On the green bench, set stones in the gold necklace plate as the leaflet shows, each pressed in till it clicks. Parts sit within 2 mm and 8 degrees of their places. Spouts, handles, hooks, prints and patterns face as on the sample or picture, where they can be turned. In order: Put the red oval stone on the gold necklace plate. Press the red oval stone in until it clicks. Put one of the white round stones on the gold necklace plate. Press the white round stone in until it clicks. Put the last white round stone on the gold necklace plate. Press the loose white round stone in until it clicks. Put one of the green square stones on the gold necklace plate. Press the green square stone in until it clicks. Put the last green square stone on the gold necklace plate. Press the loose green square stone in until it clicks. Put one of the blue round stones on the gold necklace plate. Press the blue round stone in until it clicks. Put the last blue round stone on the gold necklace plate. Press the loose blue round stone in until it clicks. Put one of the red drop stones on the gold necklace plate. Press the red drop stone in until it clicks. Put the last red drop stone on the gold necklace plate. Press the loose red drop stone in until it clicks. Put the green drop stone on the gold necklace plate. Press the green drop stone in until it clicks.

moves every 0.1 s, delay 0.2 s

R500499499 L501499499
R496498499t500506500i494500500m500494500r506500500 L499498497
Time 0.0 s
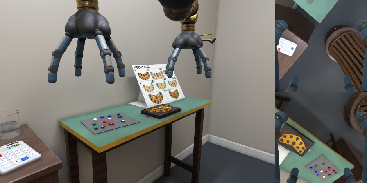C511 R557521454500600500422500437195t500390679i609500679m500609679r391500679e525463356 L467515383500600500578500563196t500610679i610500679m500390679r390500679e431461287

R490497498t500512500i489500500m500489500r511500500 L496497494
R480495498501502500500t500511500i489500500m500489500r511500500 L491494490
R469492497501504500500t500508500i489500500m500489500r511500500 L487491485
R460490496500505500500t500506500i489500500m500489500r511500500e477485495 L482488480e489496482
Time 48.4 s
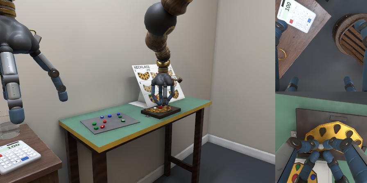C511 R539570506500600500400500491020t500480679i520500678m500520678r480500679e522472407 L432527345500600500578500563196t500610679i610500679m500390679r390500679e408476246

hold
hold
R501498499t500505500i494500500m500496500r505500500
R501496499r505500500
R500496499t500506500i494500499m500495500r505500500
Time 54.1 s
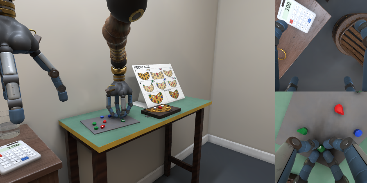C511 R478577471500600500462500592022t500479679i521500679m500520679r480500679e496465377 L432527345500600500578500563196t500610679i610500679m500390679r390500679e408476246

hold
Rt500505500i495500500m500496500r504500500
hold
Rt500501499i498500499m500498499r503500499
Rt500504498i494500497m500493497r508500497
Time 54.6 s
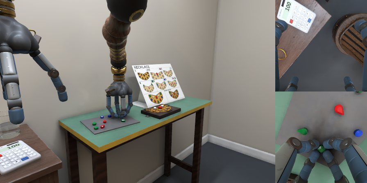C511 R478577471500600500462500592018t500481679i519500679m500519679r480500679e496465377 L432527345500600500578500563196t500610679i610500679m500390679r390500679e408476246

Ri494500497
Rr507500497
hold
hold
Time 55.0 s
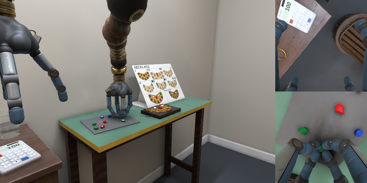C511 R479577471500600500462500592013t500484678i516500678m500516678r484500679e496465377 L432527345500600500578500563196t500610679i610500679m500390679r390500679e408476246

R501496500
R502491500e496494502
R506484502500498500500
R511478506500496500500
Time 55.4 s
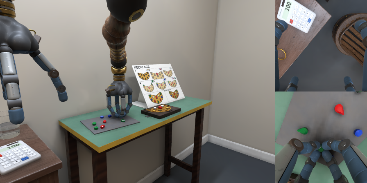C511 R478577471500600500462500592013t500484678i516500678m500516678r484500678e496465377 L432527345500600500578500563196t500610679i610500679m500390679r390500679e408476246

R521477513500493500500
R530480519500491500500
R538486525500490500500e508498524
R544490529499489500500e513499530
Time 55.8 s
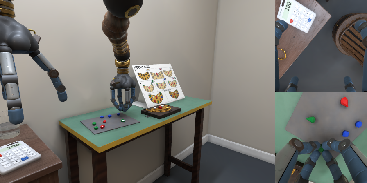C511 R483569474500600501456500590013t500484678i516500678m500516678r484500678e494462376 L432527345500600500577500563196t500610679i610500679m500390679r390500679e408476246

R547494531500488500500e518502533
R547496531500489500500e521503532
R544496528500490500500e520502531
R538497524500491500500e519501528
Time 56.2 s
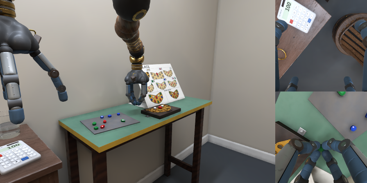C511 R503564489500600500440500580013t500484678i516500678m500516678r484500678e499462387 L432527345500600500578500563196t500610679i610500679m500390679r390500679e408476246

R527497518501494500500
R518499511501497500500
R509499504
hold
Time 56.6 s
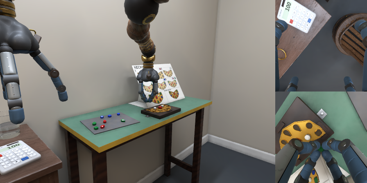C511 R516563498500600500431500573013t500484678i516500678m500516678r484500678e506463398 L432527345500600500578500563196t500610679i610500679m500390679r390500679e408476246

hold
hold
R501502495500499500500
R501505491
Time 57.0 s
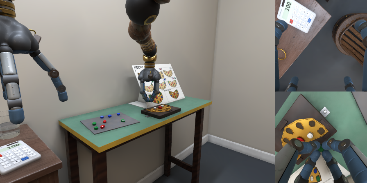C511 R518563499500600500431500572013t500484678i516500678m500516678r484500678e507463399 L432527345500600500578500563196t500610679i610500679m500390679r390500679e408477246

R500508485
R500510482
R500513485
R501513492
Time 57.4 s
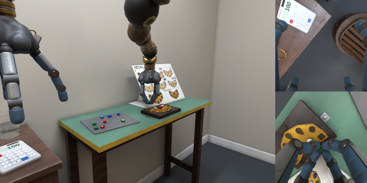C511 R518566495500600500430500571013t500484678i516500678m500516678r484500678e506465396 L432527345500600500578500563196t500610679i610500679m500390679r390500679e408477246

R501510497
R502507499e503499505
R502505500
R501503500
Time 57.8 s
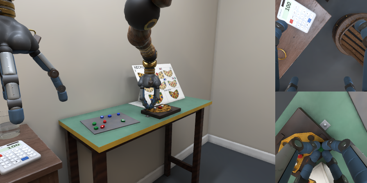C511 R518571491500600500430500571013t500484678i516500678m500516678r484500678e507468392 L432527345500600500578500563196t500610679i610500679m500390679r390500679e408477246

R501502499t500504498i495501498r505500498
R501501499
hold
hold
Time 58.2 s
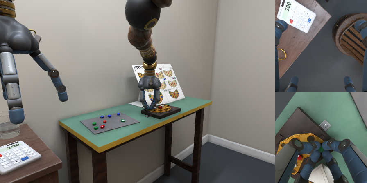C511 R518572492500600500430500572013t500484678i516500678m500516678r484500679e507468393 L432527345500600500578500563196t500610679i610500679m500390679r390500679e408476246

R501500500
hold
Rt500502499i496500498m500496498r504500498
Rt500501499i499500499m500499499r501500499
Rt500499500i501500500m500501500r499500500
Rt500499500i501500500m500501500r499500500
Rt500498500i502500500m500502500r498500500
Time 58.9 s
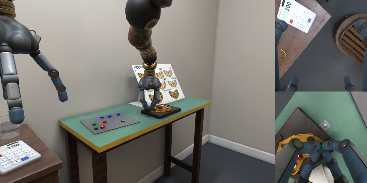C511 R518573492500600500430500572013t500484678i516500678m500516678r484500679e507468393 L432527345500600500578500563196t500610679i610500679m500390679r390500679e408476246

hold
R501499499
R501495499i501500500m500501500r498500500
R501491499t500499500m500501500
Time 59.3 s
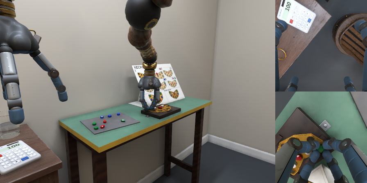C511 R518573492500600500430500572017t500481678i518500678m500518678r482500679e507468393 L432527345500600500578500563196t500610679i610500679m500390679r390500679e408476246

R501493500i501500500
hold
hold
hold
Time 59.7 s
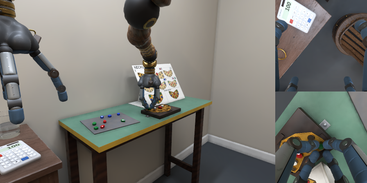C511 R518570492500600500430500572019t500480678i519500678m500519678r480500679e506468392 L432527345500600500578500563196t500610679i610500679m500390679r390500679e408476246

hold
R501497499t500502500i498500500m500498500r503500500
R501496499t500504500i496500500m500496500r505500500
R501496500
R502497500t500504500i496500500m500496500r505500499
R502499500t500504500i496500500m500495500r505500499
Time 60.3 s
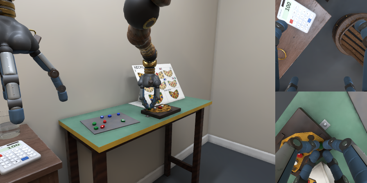C511 R518570491500600500430500572016t500482678i518500679m500518679r482500679e506467392 L432527345500600500578500563196t500610679i610500679m500390679r390500679e408476246

Rt500504500i495500500r505500500
R501501499t500504500i495500500m500495500r504500500
R501501499t500504500i495500500m500495500r505500500
R501503500t500505500i494500500m500494500r506500500
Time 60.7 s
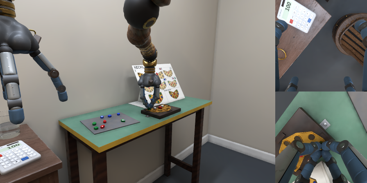C511 R518569492500600500430500572007t500487679i514500679m500513679r487500679e506467392 L432527345500600500578500563196t500610679i610500679m500390679r390500679e408476246

R501504500t500506500i493500499m500493499r506500499
R501507499t500505497i493500496m500493496r507500496
R501511499t500508495i488500493m500487493r512500493
R502515499
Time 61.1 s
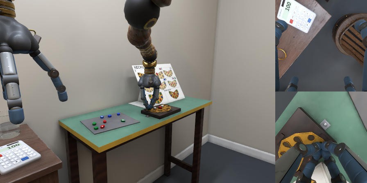C511 R518571492500600500430500572004t500489681i512500681m500512682r489500681e506468393 L432527345500600500578500563196t500610679i610500679m500390679r390500679e408476246

R502517499 L501500501
R502517499
hold
hold
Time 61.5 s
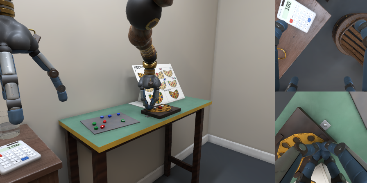C511 R518572492500600501430499572002t500489680i511500680m500511681r489500680e508468393 L432527345500600500578500563196t500610679i610500679m500390679r390500679e408476246

hold
R502509499t500506497i491500496m500491496r509500496
R502502499t500502499i497500499m500497499r503500499e498498500
R501495499t500499500i501500500m500501500r499500500
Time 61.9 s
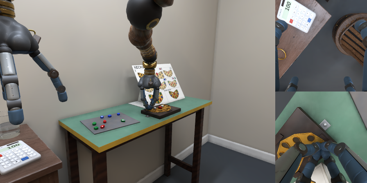C511 R518572492500600501430499572002t500489680i511500680m500511681r489500680e508468394 L432527345500600500578500563196t500610679i610500679m500390679r390500679e408476247

R501490498t500499500
R497487494t500497499i503500499m500504499r496500499
R491488490t500493498i507500498m500508498r492500498
R480492483t500492499i508500499m500508499r492500499
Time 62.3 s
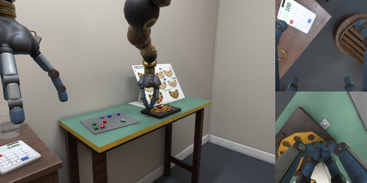C511 R518570492500600500430500572006t500487681i513500681m500513681r487500681e506467393 L431528346500600500578500563196t500610679i610500679m500390679r390500679e407477246

R471496476i506500499m500506499e485497479
R464499471500499500500t500498500r497500500e483497474
R461500469e485498472
R461501468e487498472
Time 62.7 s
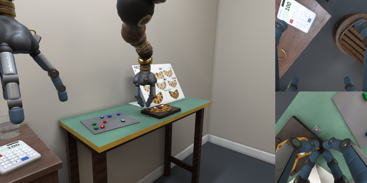C511 R512566486500600501430499571019t500480679i519500679m500519679r481500679e500466384 L432527345500600500577500563196t500610679i610500679m500390679r390500679e408476246

R461501468e489498474
R462501468499499500500e490498475
R462501468e491497476
R461502469e492496477
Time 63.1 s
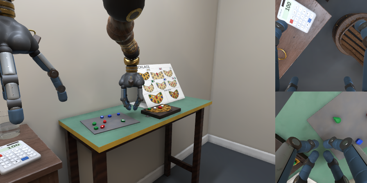C511 R492566471500600501430499571022t500479679i520500679m500521679r479500679e494466370 L431527345500600500578500563196t500610679i610500679m500390679r390500679e407476246

R460501469e493496478
R461501468e493496479
R462501468e494495481
R466501472e495495485
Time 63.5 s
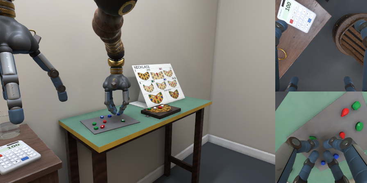C511 R475567457500600500429500570022t500479679i521500679m500521679r479500679e490464358 L432527345500600500578500563196t500610679i610500679m500390679r390500679e407476246

R471501477500499500500e497496489
R480501483
R487500489
R495500494
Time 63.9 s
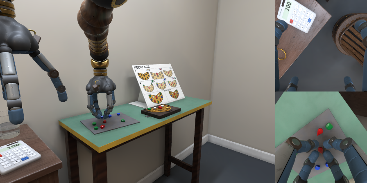C511 R461568445500600500429500570022t500479679i521500679m500521679r479500679e488462350 L432527345500600500578500563196t500610679i610500679m500390679r390500679e407477246

R499499498
hold
hold
hold
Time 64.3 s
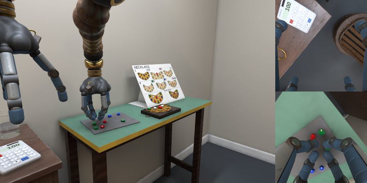C511 R456568441501600500428500570022t500479679i521500679m500521679r479500679e488462348 L432527345500600500578500563196t500610679i610500679m500390679r390500679e408476246

hold
R502499500
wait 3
R501502494
R501506488500499501500
R501510484500498501500
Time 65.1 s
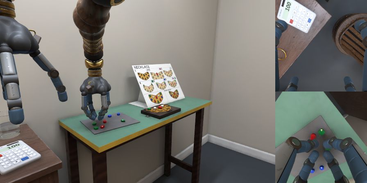C511 R456568441500600500428500570022t500479679i521500679m500521679r479500679e488462348 L432527345500600500578500563196t500610679i610500679m500390679r390500679e408476246

R502514484500498500500
R501515489
R501514495
R501511498
